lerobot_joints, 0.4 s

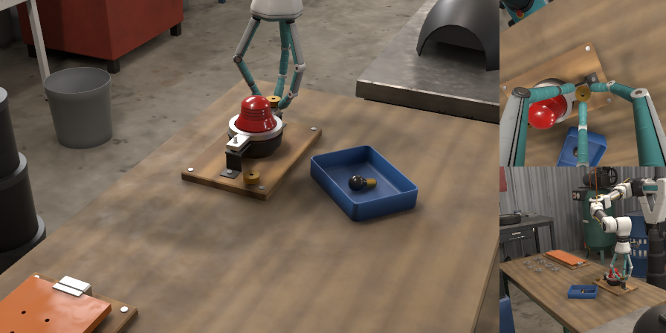R joints 79 -6 -97 60 -98 83 -146, 500 186 77, 0 -6 -100, 84 54 -4, 30, tips 0 -22 199, 18 11 199, -18 11 199. Torso joints 473. Camera 892 -820 577, -34 79 -51, 92 39 -1
{"j1.pos": 79.3, "j2.pos": -5.9, "j3.pos": -96.8, "j4.pos": 59.9, "j5.pos": -98.0, "j6.pos": 83.0, "j7.pos": -145.7, "grip.pos": 17, "thumb_x.pos": 0.0, "thumb_y.pos": -21.6, "thumb_z.pos": 199.2, "index_x.pos": 18.5, "index_y.pos": 10.7, "index_z.pos": 199.5, "middle_x.pos": -18.4, "middle_y.pos": 10.7, "middle_z.pos": 199.4, "t1.pos": 473.1}

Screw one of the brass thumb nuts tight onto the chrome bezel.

{"j1.pos": 79.3, "j2.pos": -5.9, "j3.pos": -96.8, "j4.pos": 59.9, "j5.pos": -98.0, "j6.pos": 83.0, "j7.pos": -145.8, "grip.pos": 11, "thumb_x.pos": 0.0, "thumb_y.pos": -15.5, "thumb_z.pos": 199.2, "index_x.pos": 12.8, "index_y.pos": 7.3, "index_z.pos": 199.5, "middle_x.pos": -14.4, "middle_y.pos": 8.7, "middle_z.pos": 199.4, "t1.pos": 473.1}
